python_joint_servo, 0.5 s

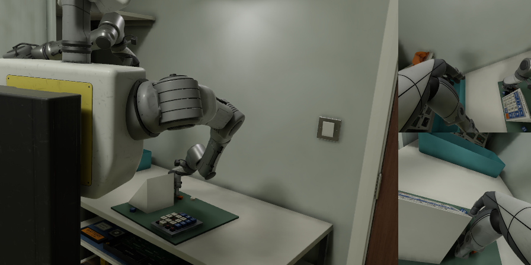R joints 80 19 -131 52 19 19 104, 728 24 31, -16 13 -98, 66 76 -1, 13, tips 16 30 123, 18 72 124, 7 47 80, -11 43 72. L joints 80 60 -45 128 72 -103 79, 591 161 493, 0 0 -100, -100 0 0, 104, tips 9 10 133, 25 -112 135, 6 -113 135, -11 -113 131. Torso joints 827. Base. Camera -667 -537 621, 93 30 -20, 32 -94 7
right.servo_j([1.401, 0.335, -2.281, 0.910, 0.336, 0.333, 1.822])
right.gripper.move(0.013)
right.move_thumb(0.016, 0.030, 0.123)
right.move_index(0.018, 0.072, 0.124)
right.move_middle(0.007, 0.047, 0.080)
right.move_ring(-0.011, 0.043, 0.072)
left.servo_j([1.398, 1.044, -0.792, 2.236, 1.250, -1.790, 1.374])
left.gripper.move(0.104)
left.move_thumb(0.009, 0.010, 0.133)
left.move_index(0.025, -0.112, 0.135)
left.move_middle(0.006, -0.113, 0.135)
left.move_ring(-0.011, -0.113, 0.131)
torso.move(0.827)
base.move(0.000, 0.000, 0.000)

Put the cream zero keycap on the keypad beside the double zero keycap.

right.servo_j([1.384, 0.305, -2.285, 0.866, 0.347, 0.337, 1.824])
right.move_thumb(0.016, 0.030, 0.122)
right.move_index(0.018, 0.071, 0.124)
right.move_middle(0.007, 0.047, 0.081)
left.servo_j([1.397, 1.044, -0.792, 2.236, 1.250, -1.789, 1.373])
